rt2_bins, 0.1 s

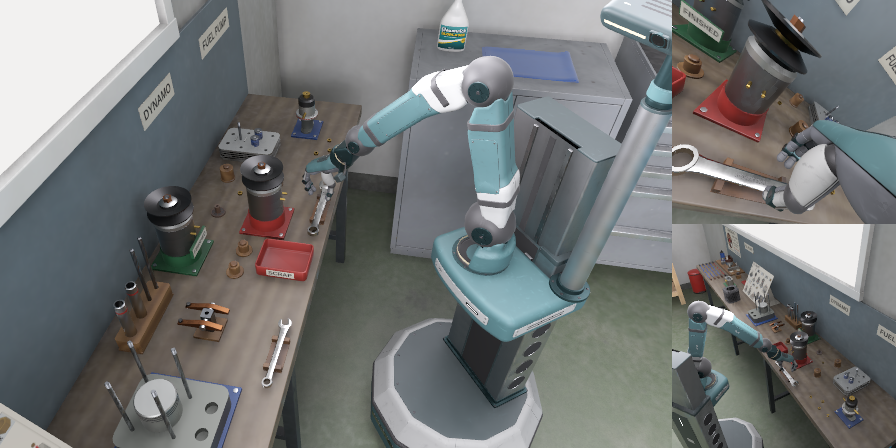R 320 -383 58, 0 0 -100, 54 -84 0, 37, tips 15 21 124, 21 73 125, 4 73 125. Base. Camera 773 637 986, -32 -65 -68, -90 43 1

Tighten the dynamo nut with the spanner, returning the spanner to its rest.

0 128 128 123 128 128 128 155 128 128 128 128 128 128 128 128 128 128 128 128
